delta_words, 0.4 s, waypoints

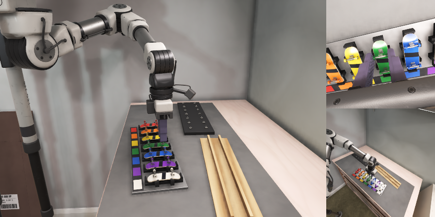R -8 313 684, 0 100 0, 14 0 -99, 24. Base. Camera 375, -1 31 95, 100 2 0

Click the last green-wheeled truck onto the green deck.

R down 4 ccw 1 close 24 B500500500
